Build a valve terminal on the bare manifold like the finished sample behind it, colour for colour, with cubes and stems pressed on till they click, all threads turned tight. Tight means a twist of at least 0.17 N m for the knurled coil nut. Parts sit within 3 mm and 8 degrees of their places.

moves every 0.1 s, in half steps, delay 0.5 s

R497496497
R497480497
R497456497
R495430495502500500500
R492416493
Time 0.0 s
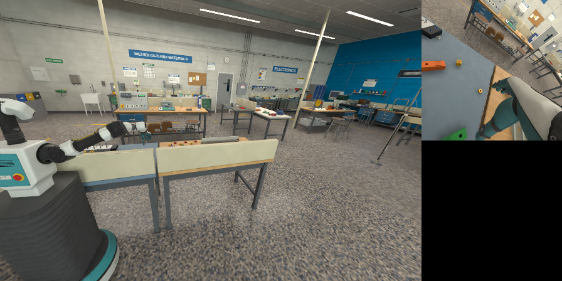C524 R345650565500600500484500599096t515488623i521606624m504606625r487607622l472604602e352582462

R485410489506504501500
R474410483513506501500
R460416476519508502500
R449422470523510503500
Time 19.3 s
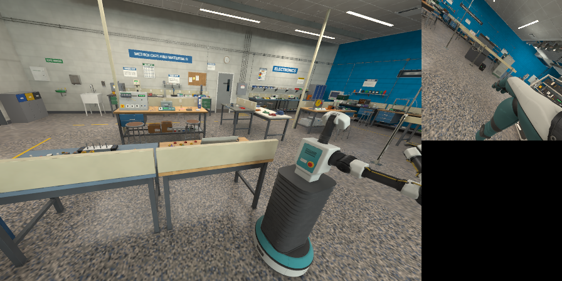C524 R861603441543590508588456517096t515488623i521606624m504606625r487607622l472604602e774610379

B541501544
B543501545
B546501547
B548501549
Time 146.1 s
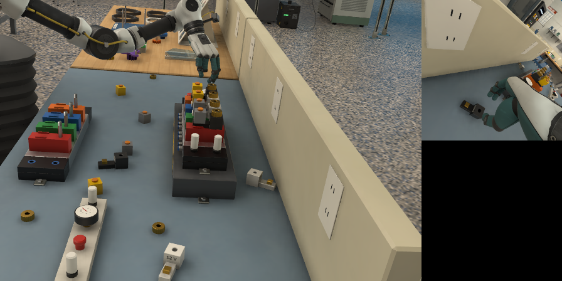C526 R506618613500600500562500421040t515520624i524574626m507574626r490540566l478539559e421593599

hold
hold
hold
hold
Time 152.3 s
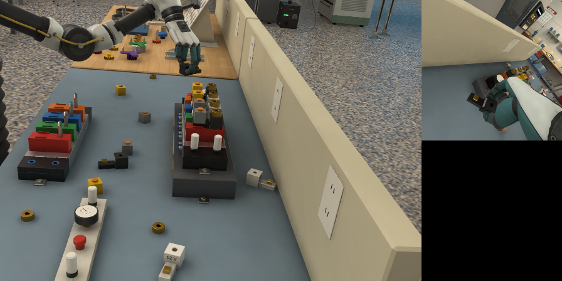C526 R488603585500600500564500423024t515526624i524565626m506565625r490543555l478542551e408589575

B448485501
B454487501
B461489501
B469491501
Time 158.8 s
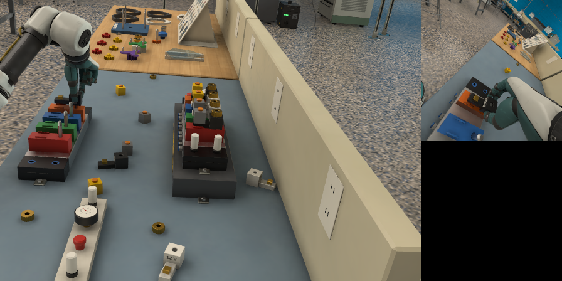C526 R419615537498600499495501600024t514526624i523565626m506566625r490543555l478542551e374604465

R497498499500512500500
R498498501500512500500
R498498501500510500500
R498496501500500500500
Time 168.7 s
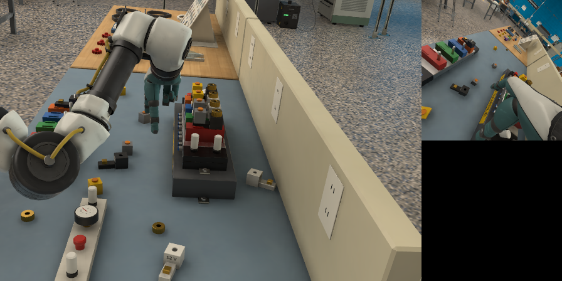C526 R477601481500600499483501599096t515488623i524602626m506606625r490540566l479539559e442590402

R605498506500524491500
R604500522498522492500
R599506534498520492500
R589516537497516490500
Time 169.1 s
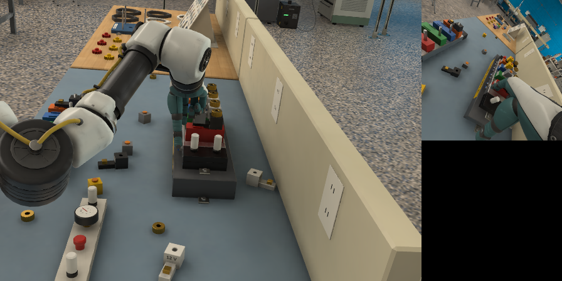C526 R494601468506600499500501600096t515488623i524602626m506606625r490540566l479539559e445578386

R569542533498514492500
R546562522497510495500
R524564513
R507548505
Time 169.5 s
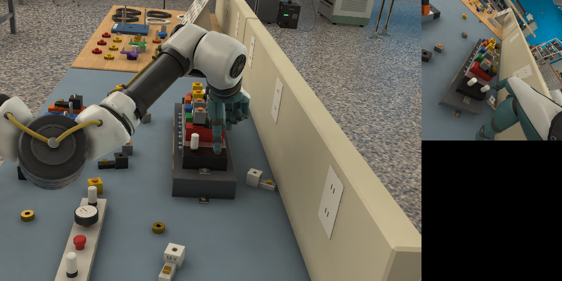C526 R517601467512599498517500599096t515488623i524602626m506606625r490540566l479539559e448582403

R497526504
hold
R495496503499500498500
hold
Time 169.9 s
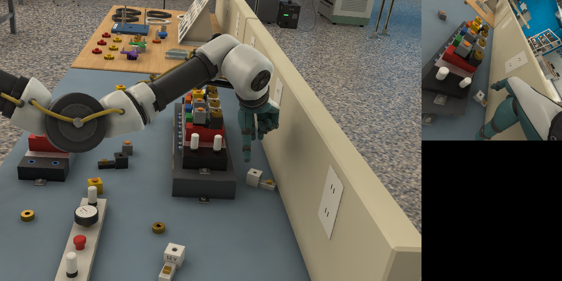C526 R532610473515599496527500596096t515488623i524602626m506606625r490540566l479539559e449579423

hold
hold
hold
hold
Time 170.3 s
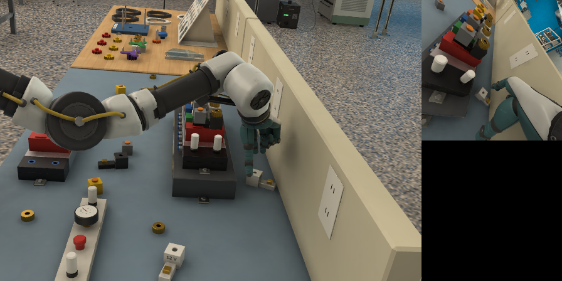C526 R534617474516599495527500596096t515488623i524602626m506606625r490540566l479539559e448580425

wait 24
R503504512501500497500
R511516522
R507528519
R499538507
R496544500
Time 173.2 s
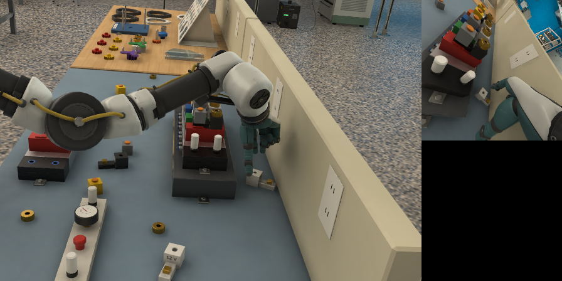C526 R534617474516599495527500596096t515488623i524602626m506606625r490540566l479539559e448580425

R496540497
R497528499
R496518500
R493508499
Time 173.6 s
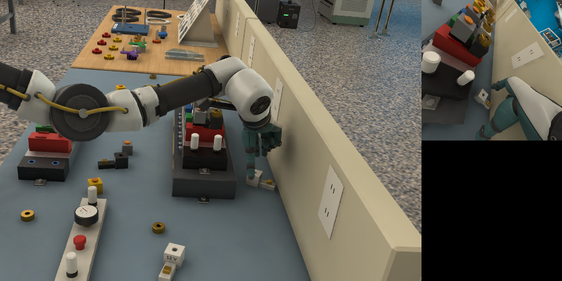C526 R536622477517598495527500596096t515488623i524602626m506606625r490540566l479539559e448578430

Ri501504499
Ri501504499
hold
R495502498i502501500
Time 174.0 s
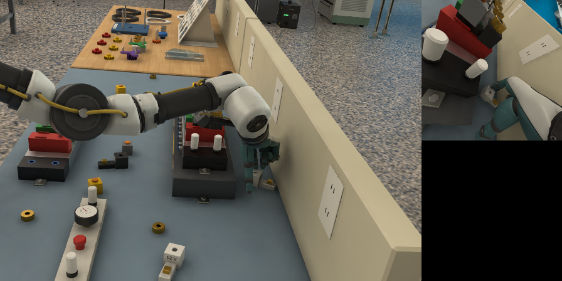C526 R536630478517598496527499596096t515488623i523602625m506606625r490540566l479539559e448579432

Ri502499500
R494500496498500501500i502497501
hold
Ri502498501
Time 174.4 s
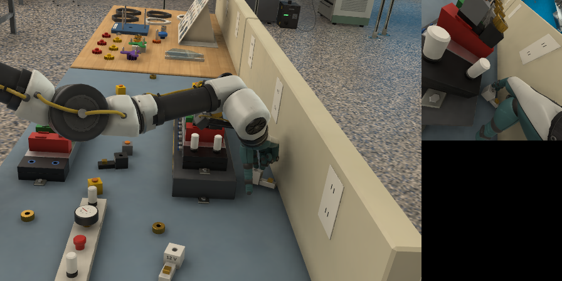C526 R536630478518598496528499596096t515488623i523607624m506606625r490540566l479539559e448579431

hold
hold
R491498487
R488496475i502497501
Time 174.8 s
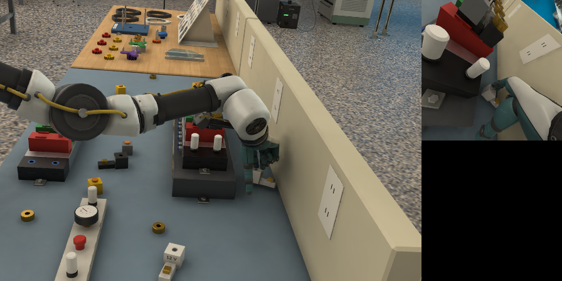C526 R536630478518598497528498596096t515488623i523607624m506607625r490540566l479539559e448579432

R485496465i502496501
R485498461i501496501
R487498460
R488498461
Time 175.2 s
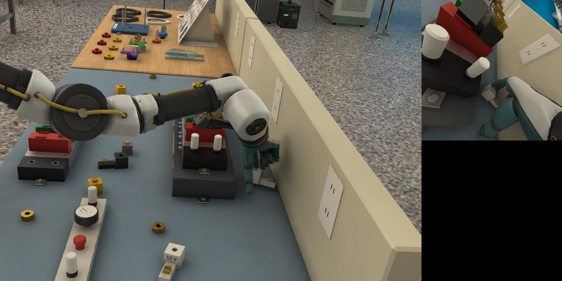C526 R536630478518598497528498596096t515488623i524608624m506606625r490540566l479539559e448579431

R486500462i499497501
R487500460
R487498460
R488498461
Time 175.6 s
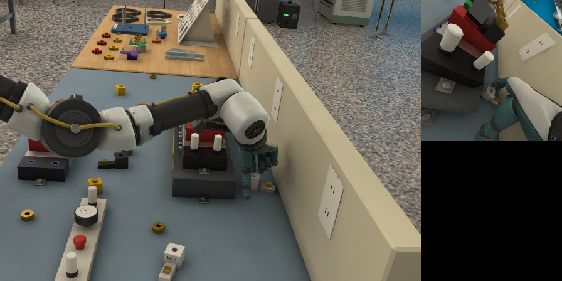C526 R534630471517598496528499596096t515488623i525606624m506606625r490540566l479539559e447583424

R488498461i499497501
R488500461i499497501
R488500461
R488498461i500496501
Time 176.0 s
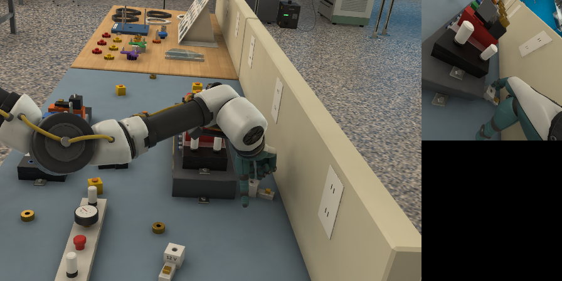C526 R533630465518598496528499596096t515488623i524606624m506606625r490540566l479539559e446586415

R488498461
R486500462i500495501
R486498462i500495502
R489494463i501494502
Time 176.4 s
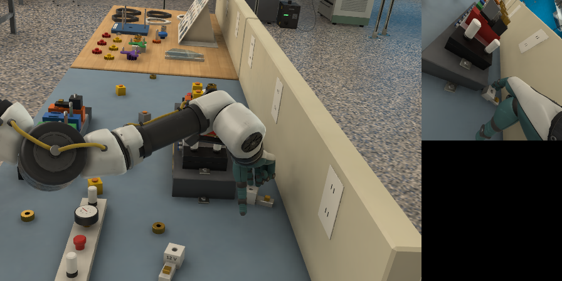C526 R531630456517598496528499596096t515488623i523606624m506606625r490540566l479539559e445587405

R493472477i501498501
R494450492i500502500
R495442498i500505499
R496448500i500505499
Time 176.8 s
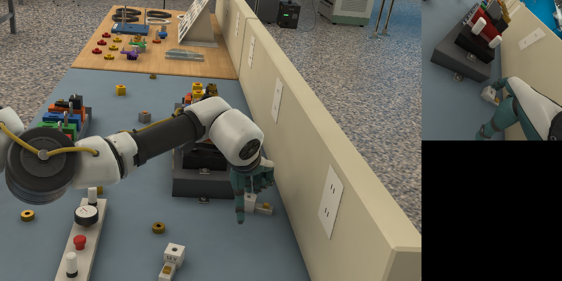C526 R529630449517598496528499596096t515488623i523604624m506606625r490540566l479539559e444585395

R496466500
hold
hold
hold
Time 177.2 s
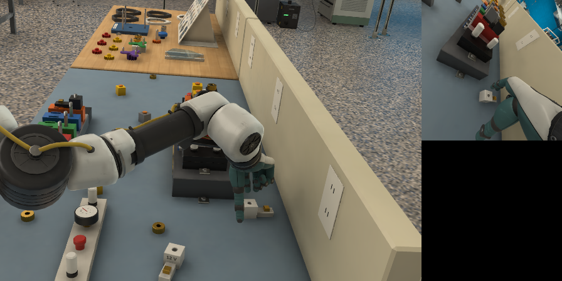C526 R529624445517598496528499596096t515488623i524602625m506606625r490540566l479539559e444581388

R501502511503504505500t500511501i500488500m500488500
R507506523503510512500
R509512536506514517500t500514500i500489499m500488500
R510514539507514519500t500512500i500489500m500488500
R507512532505512515500t500514500i500487500m500488500
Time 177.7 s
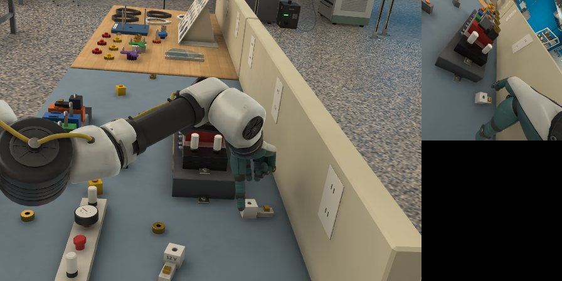C526 R528619445517598496528500596096t515488623i524604625m506606625r490540566l479539559e445578386

R502506523503508512500t500507500i500494500m500488500
R499500512t500505500i500496500m500495500
Rt500504500i500498500m500496500
Rt500506500i500496500r500500499
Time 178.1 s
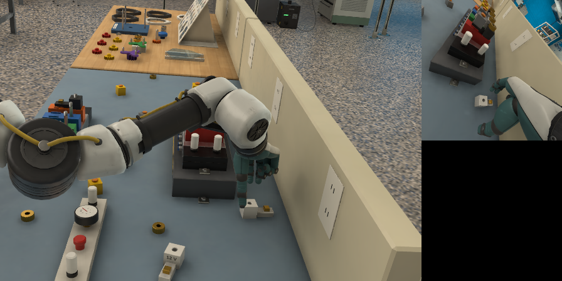C526 R530621449510600498533499594077t515500624i524591625m506594625r490540566l479539559e447581395

Rt500502500i500499500r500500499
Rt501509499i500495500m500495499r500500499l500500499
Rt500499500i500501500m500501500r500500501l500500501
Rm500501500r500500501l500500501
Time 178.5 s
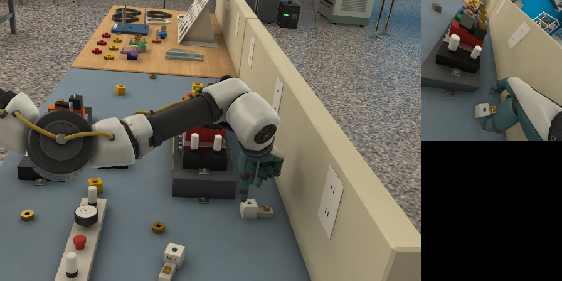C526 R531624454500600500539500592054t515512624i524581625m506581625r490540566l479539559e448582405

hold
hold
hold
Rt512503500i497512500m498511501r500499495l501499496
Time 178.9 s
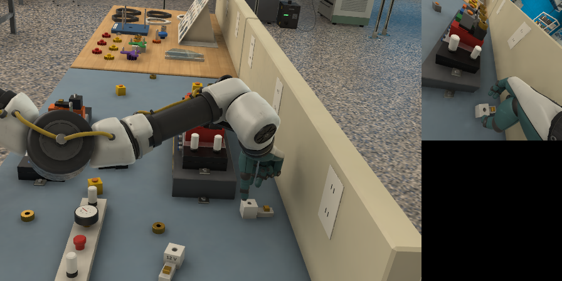C526 R531623454500600500539500592044t515518624i524577625m506577625r490540566l479539559e448582405

Rm498512501
Rt511502500i498512499m498512501r500499495l501499496
Rt509501499i500512498m499512500r500498496
Rt509500499i501512498m500512499
Rt508500499i501512497m500512499
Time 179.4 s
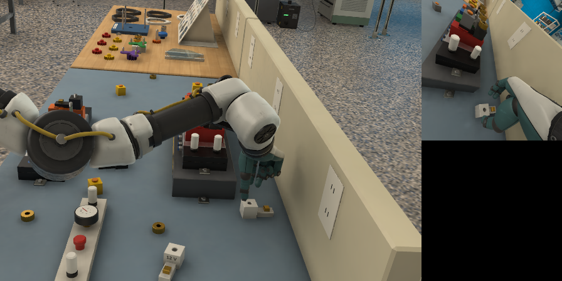C526 R531624454500600500539500592048t515516624i524579625m506578625r490540566l478539560e448582405

Rt507500499i501509498m500508499r500500499
Rt507500499i500506498
Rt506500499i500504499
Rt506500499i500504499
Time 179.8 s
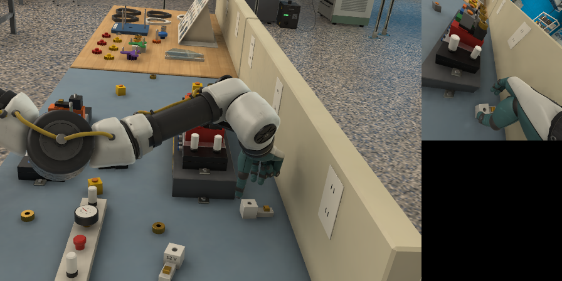C526 R531624454500600500539500592061t530518624i521595625m504594626r490538561l479538555e448582405

Rt506500499
Rt506500498i500503499
Rt505500498i500503499
Rt505508499
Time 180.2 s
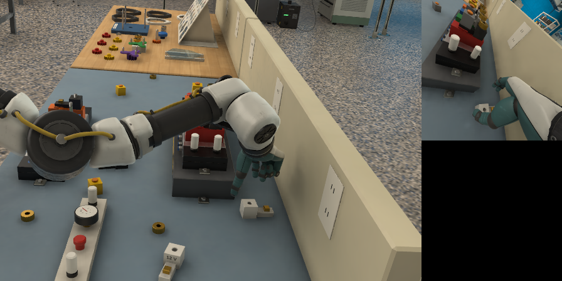C526 R531624454500600500539500592074t540518623i522608622m504606625r490538559l479538555e448582405

Rt503515499
Rt500526493i500502499
Rt499528490
Rt497526488
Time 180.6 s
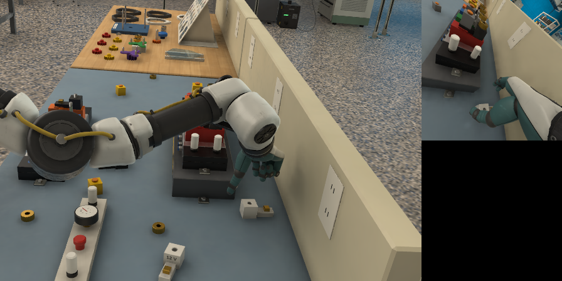C526 R531624454500600500539500592076t548518621i522612621m504606625r490538559l479538555e448582405

Rt495524485
Rt494522483
Rt494518484
Rt494514487
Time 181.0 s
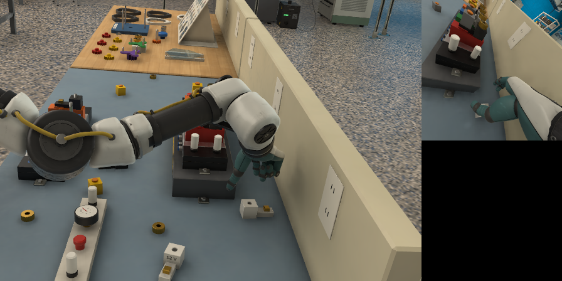C526 R531624454500600500539500592066t552529620i522614620m504606625r490538559l479538555e448582405

Rt495511490
hold
Rt498503497
Rt498501499
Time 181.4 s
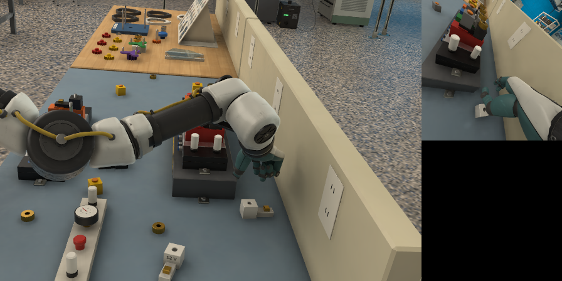C526 R531624454500600500539500592029t547567601i522616619m504606625r490538559l479538555e448582405

Rt498500500
hold
hold
Rt499500500
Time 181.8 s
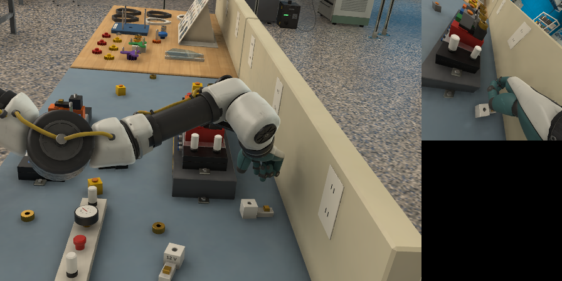C526 R531624454500600500539500592014t540582586i522616619m504606625r490538559l479538555e448582405

hold
hold
hold
hold
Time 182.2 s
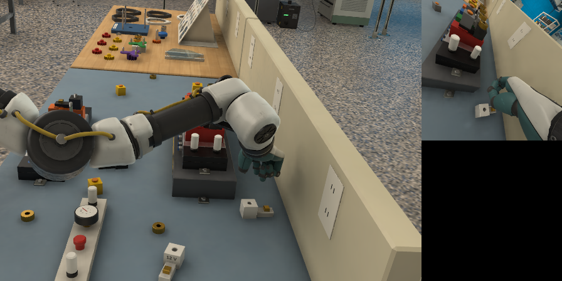C526 R531624454500600500539500592013t538583586i522616619m504606625r490538559l479538555e448582405

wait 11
R496480500
R497466499
R497468499
hold
hold
hold
B500501495
B501503481
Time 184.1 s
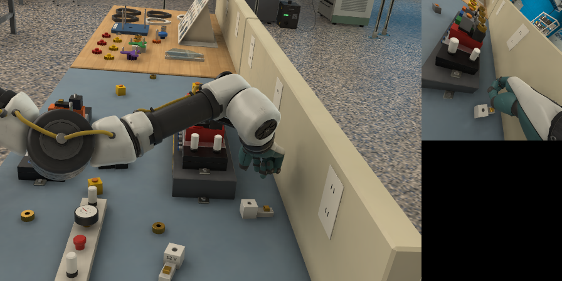C526 R531621454500600500539500592013t537583586i522616619m504606625r490538559l479538555e448581405

B501505463
B501506453
B501506453
B501505465
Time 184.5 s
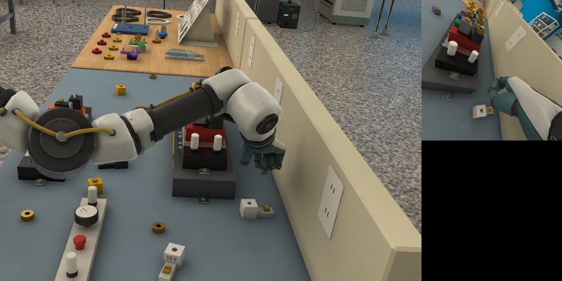C526 R531619454500600500539500592013t537583586i522616619m504606625r490538559l479538555e449581405

B501503483
hold
hold
hold
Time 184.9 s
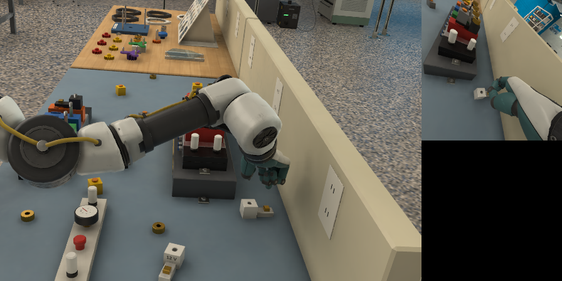C526 R531619437500600500548500588013t537583586i522616619m504606625r490538559l479538555e444581395

hold
hold
hold
hold
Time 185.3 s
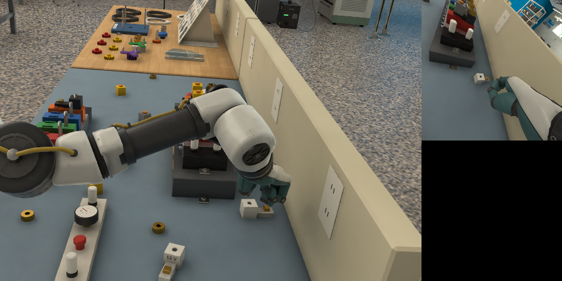C526 R529619426501600500553499585013t537583586i522616619m504606625r490538559l479538555e440581390

hold
R500496513497504495500
R503496530493508490500
R507496546488512486500
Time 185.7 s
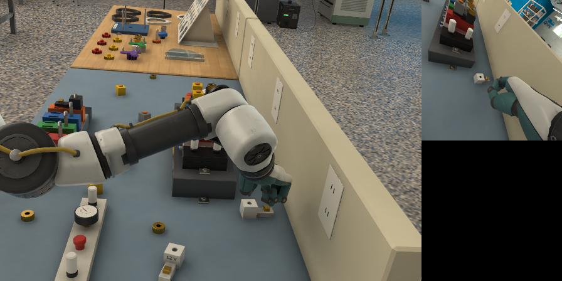C526 R530619426500600500553500585013t537583586i522616619m504606625r490538559l479538555e440581390

R509496556487514482500
R511496559486514480500
R511496555486514480500
R509496540488510486500
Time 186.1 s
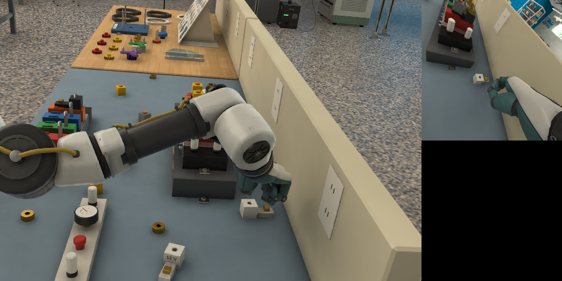C526 R530619427503600499555500584013t537583586i522616619m504606625r490538559l479538555e440581390

R503498530491508491500
R501496515495504494500
hold
hold
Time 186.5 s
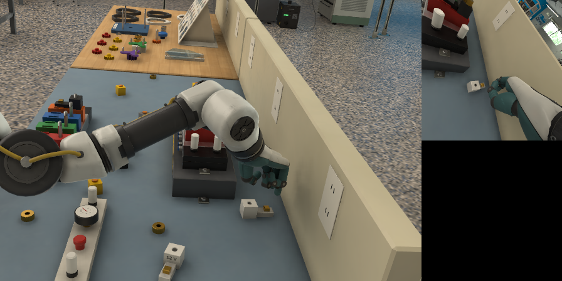C526 R533619438514598489562500578013t537583586i522616619m504606625r490538559l479538555e438587400

hold
hold
hold
hold
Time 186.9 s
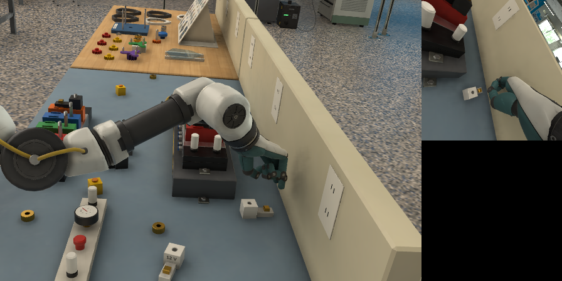C526 R535619443520597483566500575013t537583586i522616619m504606625r490538559l479538555e437590408

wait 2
R512502505
R522512509
R518528509
R504538505500500500500
R498544501
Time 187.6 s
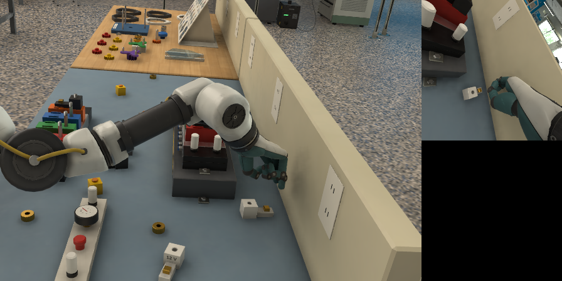C526 R535619443520597483566500575013t537583586i522616619m504606625r490538559l479538555e437590408

R496544500
R496544500
R496540500
R496528500
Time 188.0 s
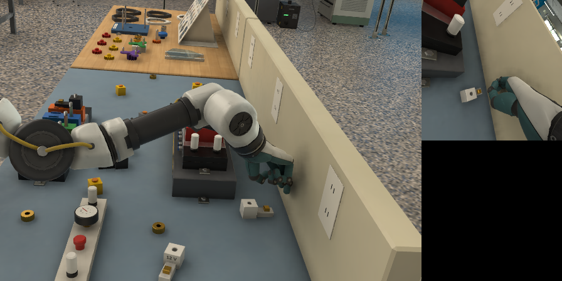C526 R538624445519597483566500575013t537583586i522616619m504606625r490538559l479538555e438588413

R496518500
Rt499500499
Rt498498500
Rt499495503
